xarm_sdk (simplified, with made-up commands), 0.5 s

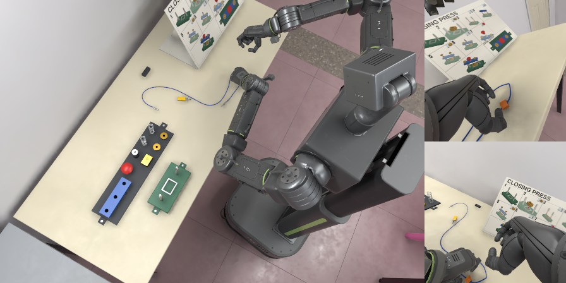R 487 -186 183, -4 35 -94, 99 13 0, 7, tips 14 26 91, 15 53 91, 5 37 62, -8 34 55, -18 33 50. L 458 -164 21, 1 -23 -97, -95 29 -8, 13, tips 15 -21 90, 15 -58 92, 6 -37 62, -9 -34 56, -18 -33 50. Base. Camera 184 562 1292, 15 -32 -94, -79 -60 8
right.set_servo_cartesian([487.1, -185.7, 182.8, 179.9, -20.4, 97.4])
right.set_gripper_position(70)
right.move_thumb(14.5, 25.8, 90.8)
right.move_index(14.7, 53.3, 91.3)
right.move_middle(5.5, 36.6, 62.1)
right.move_ring(-8.4, 34.3, 55.1)
right.move_little(-18.0, 33.0, 50.3)
left.set_servo_cartesian([457.8, -163.6, 20.9, -175.6, -12.3, -108.1])
left.set_gripper_position(141)
left.move_thumb(14.5, -21.2, 90.1)
left.move_index(14.7, -57.9, 91.7)
left.move_middle(5.7, -36.5, 61.7)
left.move_ring(-8.7, -33.9, 55.5)
left.move_little(-18.3, -32.9, 50.0)
base.move(0.0, 0.0, 0.0)

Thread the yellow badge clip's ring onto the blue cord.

right.set_servo_cartesian([487.1, -184.8, 182.9, 179.9, -20.3, 97.4])
right.move_thumb(14.6, 25.9, 90.8)
right.move_index(14.3, 53.2, 91.2)
right.move_middle(5.5, 36.7, 61.5)
right.move_ring(-8.4, 34.1, 54.4)
right.move_little(-17.8, 32.8, 49.6)
left.set_servo_cartesian([457.1, -52.2, 47.9, -162.5, -3.8, -125.1])
left.set_gripper_position(140)
left.move_thumb(14.6, -21.3, 90.1)
left.move_index(15.2, -57.7, 91.7)
left.move_middle(5.7, -36.5, 61.0)
left.move_ring(-8.7, -33.7, 54.8)
left.move_little(-18.1, -32.9, 50.1)
